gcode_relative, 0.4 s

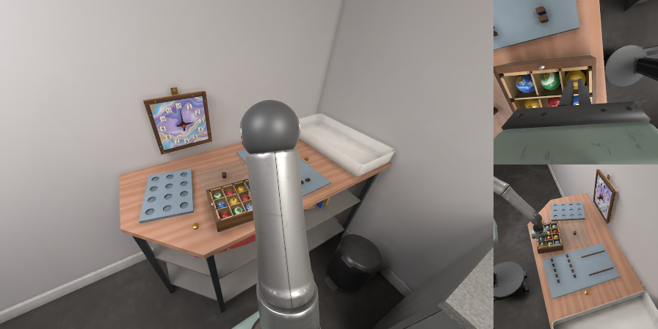R 467 -211 74, -1 -9 -100, -99 11 0, 9. Camera 8 110 704, 69 -37 -62, -47 -88 0

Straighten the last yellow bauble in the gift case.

G91 G1 X-0.4 Y-0.5 Z-3.9 A-1.0 B0.5 C0.0 S7.4
